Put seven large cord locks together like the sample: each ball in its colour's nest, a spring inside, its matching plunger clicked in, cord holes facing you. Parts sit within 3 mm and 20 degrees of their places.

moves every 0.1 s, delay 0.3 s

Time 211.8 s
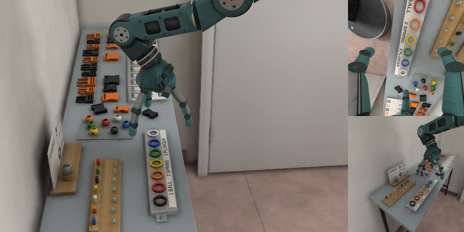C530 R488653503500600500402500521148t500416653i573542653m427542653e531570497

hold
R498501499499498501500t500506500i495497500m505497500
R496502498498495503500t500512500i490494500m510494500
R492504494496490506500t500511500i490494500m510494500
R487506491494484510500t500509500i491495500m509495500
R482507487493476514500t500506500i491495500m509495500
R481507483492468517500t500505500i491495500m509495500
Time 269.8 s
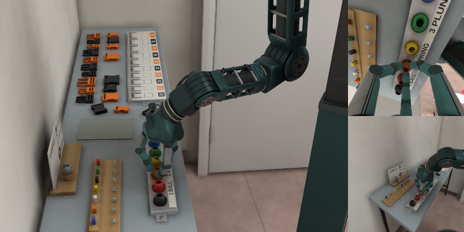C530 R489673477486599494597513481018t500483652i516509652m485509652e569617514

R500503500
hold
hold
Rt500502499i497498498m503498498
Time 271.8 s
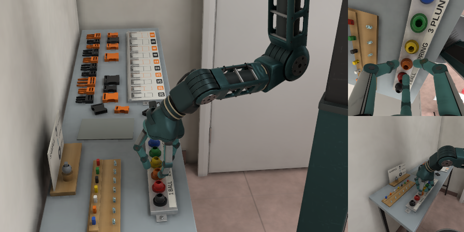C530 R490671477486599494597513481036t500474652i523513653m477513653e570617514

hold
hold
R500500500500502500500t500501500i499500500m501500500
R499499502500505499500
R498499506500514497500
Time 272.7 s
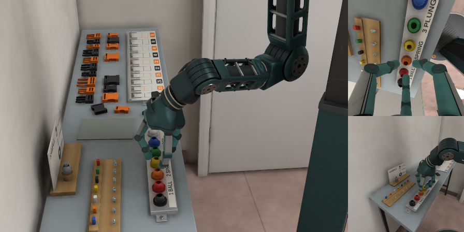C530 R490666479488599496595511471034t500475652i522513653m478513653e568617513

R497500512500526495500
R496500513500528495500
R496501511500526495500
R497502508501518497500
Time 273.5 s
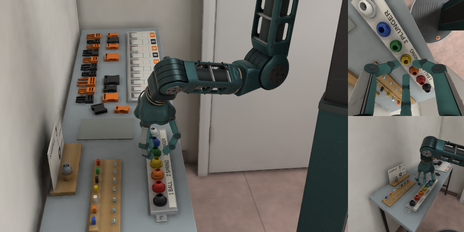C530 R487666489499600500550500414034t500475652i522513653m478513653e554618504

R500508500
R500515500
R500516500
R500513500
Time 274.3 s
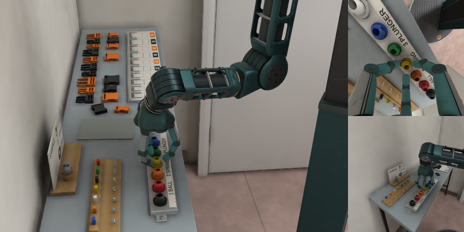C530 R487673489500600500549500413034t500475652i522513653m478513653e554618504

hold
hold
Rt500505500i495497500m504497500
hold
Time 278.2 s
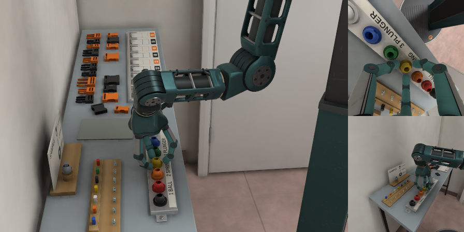C530 R487675489515599498539492408035t500474652i523513652m478513652e546617501

R497481500
R497479501
R498486501
hold
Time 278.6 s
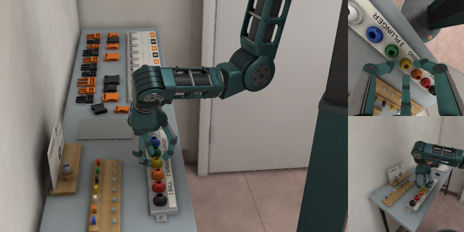C530 R487671489515599498539492408037t500473652i523513652m477513652e546617501

R500499500
hold
R500500501t500501500i499499500m501500500
R500499510501501502500t500503499i496498499m504497499
R499498522501502504500t500501500i499499500m501500500
R499499539501502505500
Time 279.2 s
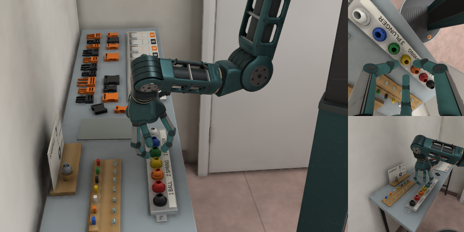C530 R486666489515599498539492408037t500473652i523513652m477513652e544617500

R498500554501503505500
R498501561501503505500
R498501558501503505500
R499504543502502505500
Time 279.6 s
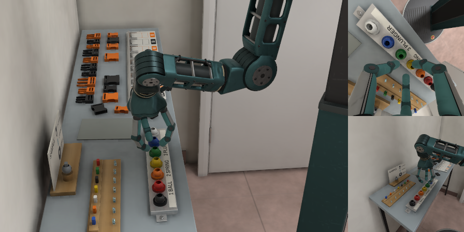C530 R485666498510599498537495407033t500475652i521512652m479512652e548617503

R500507527502502505500
R500506512
hold
hold
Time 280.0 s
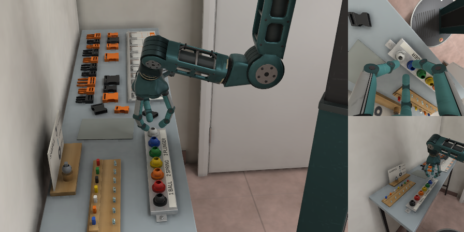C530 R485666521503600499533498406034t500475652i522512652m478513652e554618506

hold
hold
R500508501
R500515501
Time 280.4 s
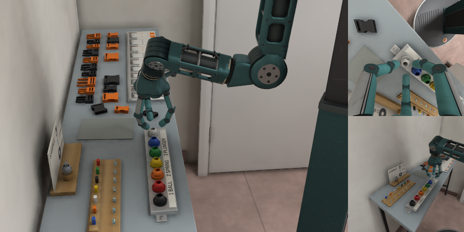C530 R484668524500600500533500405034t500475652i522512652m478513652e556618506

R500515500
R499510500
R500506500
R500503500
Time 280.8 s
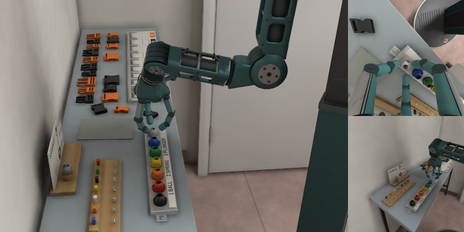C530 R484672525500600500533500405034t500475652i522512652m478513652e556618506

hold
hold
R500500500
hold
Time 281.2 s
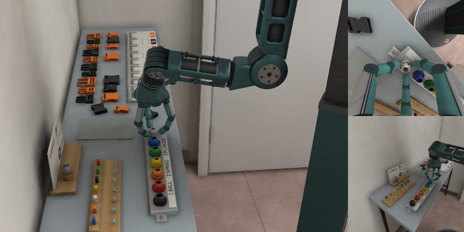C530 R484674525500600500533500405034t500475652i522512652m478513652e556618506

Rt500502500i498499500m502499500
Rt500504500i496498500m504498500
Rt500504500
Rt500504500i496498500m504498500
Rt500504500i496498500m504498500
Rt500504500i496498500m504498500
Rt500505500i496498500m504497500
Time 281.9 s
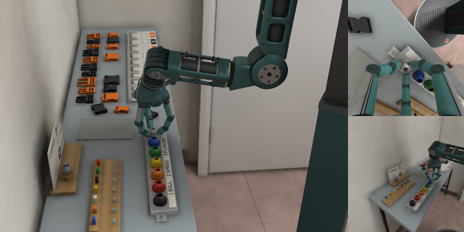C530 R484674525500600500533500405026t500479652i518511652m481511652e556618506

Rt500499500i501500500m505497500
Rt500503499i496498498m504498498
Rt500505497i493496496m506497496
Rt500505498i494496497m504498497
R500499500500504500500i495497498
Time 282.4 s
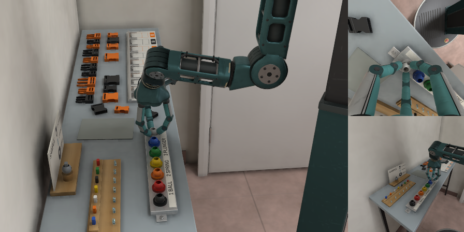C530 R484674525500600500533500405020t500481653i517510653m485508653e556618506

R500498500500508500500
R500498500500513501500
R500500500500516500500
R500501501500514500500
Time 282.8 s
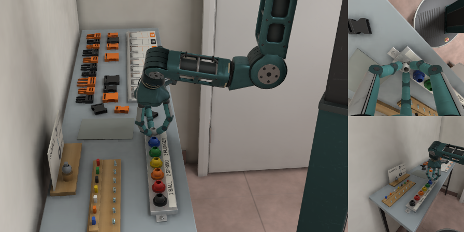C530 R484674525500600500529500404019t500482652i516509652m485508652e556618506

R500501500500509500500
R500501500
R500501500
hold
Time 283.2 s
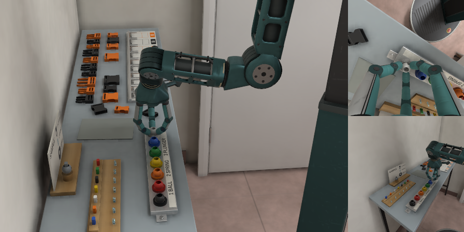C530 R484674525500600500509500400019t500482652i516509652m485508652e552618506

hold
Rt500502499i498498499m502499499
Rt500501500i499500500m501500500
Rt500499500i501501500m499500500
Rt500498500i502501500m499501500
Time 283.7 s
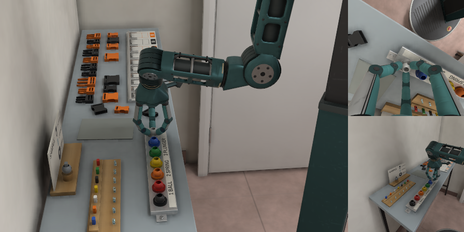C530 R484674525500600500507500400019t500482652i516509652m485508652e552618506

Rt500497500i502501500m498501500
Rt500497500i503501500m497502500
Rt500494500i505503500m493504500
hold
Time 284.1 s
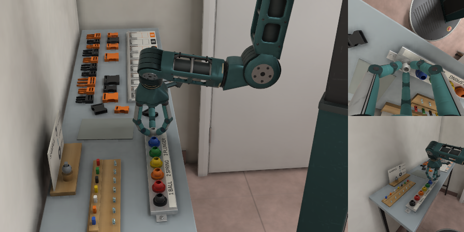C530 R484674525500600500508500400022t500481653i517510653m484509653e552618506

hold
hold
R500496500
R499489499
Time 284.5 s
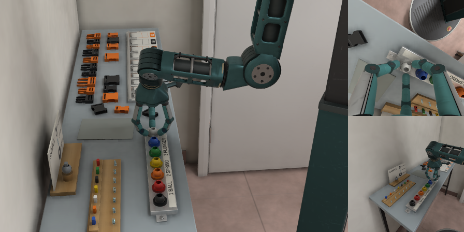C530 R484674525500600500508500400033t500475653i521512653m479512653e552618506

R493485490500496500500
R484486476500489500500
R474491462500483500500
R466496452500479500500
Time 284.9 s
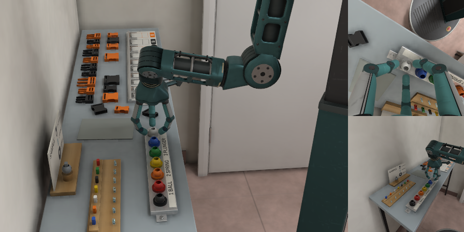C530 R484672525500600500507500400036t500474653i523513653m477513653e552618506

R463500448500477500500
R464502448500476500500
R471505457499480500500
R481509472499487500500
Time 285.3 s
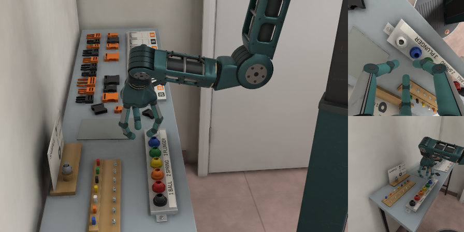C530 R474668510500600500530500404036t500474653i523513653m477513653e544617504

R490509486499493500500
R497505495
hold
hold
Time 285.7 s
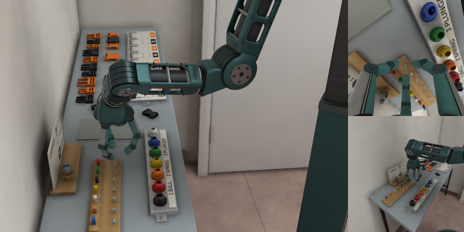C530 R462670492501600501555500417036t500474653i523513653m477513653e534614498

hold
R500509501t500505500i495497500m505497500
R500517501
R500513501t500505500i495497500m505497500
